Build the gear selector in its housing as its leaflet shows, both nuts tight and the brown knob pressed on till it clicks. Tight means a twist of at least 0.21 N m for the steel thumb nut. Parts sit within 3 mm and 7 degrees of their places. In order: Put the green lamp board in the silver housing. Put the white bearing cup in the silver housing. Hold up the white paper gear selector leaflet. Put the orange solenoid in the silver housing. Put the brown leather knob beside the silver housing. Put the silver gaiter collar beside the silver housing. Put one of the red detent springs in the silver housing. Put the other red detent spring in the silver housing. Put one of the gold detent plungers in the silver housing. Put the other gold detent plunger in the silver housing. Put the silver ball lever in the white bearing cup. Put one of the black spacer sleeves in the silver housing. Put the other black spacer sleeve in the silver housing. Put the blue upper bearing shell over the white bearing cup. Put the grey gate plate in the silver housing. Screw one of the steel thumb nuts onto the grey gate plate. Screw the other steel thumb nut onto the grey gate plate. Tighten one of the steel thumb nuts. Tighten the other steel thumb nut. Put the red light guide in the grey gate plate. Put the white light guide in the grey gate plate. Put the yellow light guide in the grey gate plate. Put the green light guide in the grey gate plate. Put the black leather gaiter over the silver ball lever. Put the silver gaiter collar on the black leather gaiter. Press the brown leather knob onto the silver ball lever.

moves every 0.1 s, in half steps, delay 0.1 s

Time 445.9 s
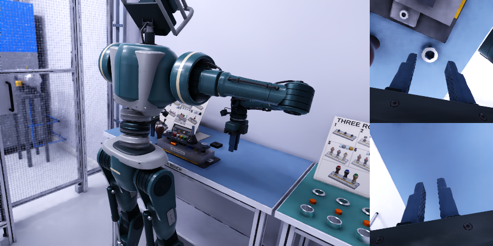C518 R558607502500600500567500575019e581534432 L460627568500600500452500412043e407547615

L504534505e511510501
L503538503
L500532500
L500520500
hold
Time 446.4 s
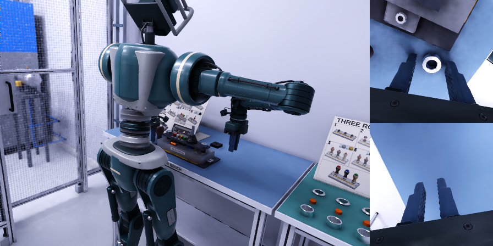C518 R558607502500600500567500575019e581534432 L461635569500600500452500412043e409550615

hold
L500500500500500500460
L500500500500500500460
L500500500500500500462
hold
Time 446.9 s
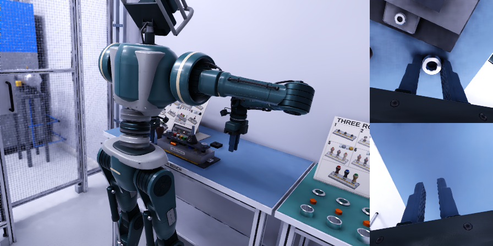C518 R558607502500600500567500575019e581534432 L461635569500600500452500412027e409550615

hold
hold
L500496500
L502474499500498500500
L505448496500496500500
L524426488498490501500
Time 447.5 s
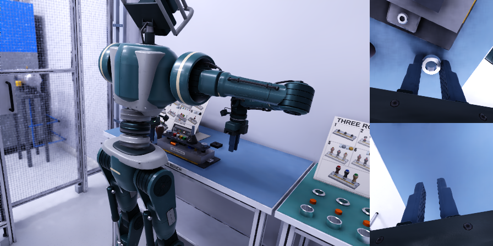C518 R558607502500600500567500575019e581534432 L461631569500600500453500412026e408549615

L546416480498480501500e558472513
L558418469501474502500
L563426463501470502500
L570438459500466500500
L576450460500462500500
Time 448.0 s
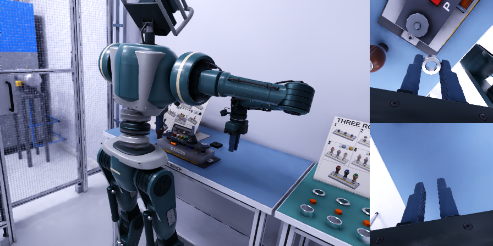C518 R558607502500600500567500575019e581534432 L475610561500600500474500403026e424543618

L579454460500462500500
L580454459500462500500
L580454459500462500500e598484470
L579456457500464500500e591476468
L580462459499464498500e583482462
